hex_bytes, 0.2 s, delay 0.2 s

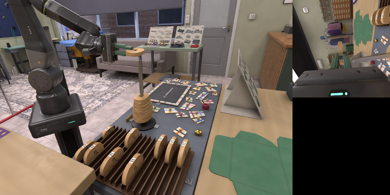R -71 110 660, 90 11 -43, -9 99 7, 13. Base. Camera 464, -2 43 90, 100 5 0

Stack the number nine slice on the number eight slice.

7BB8727EE81F80F7E3FFE800800800
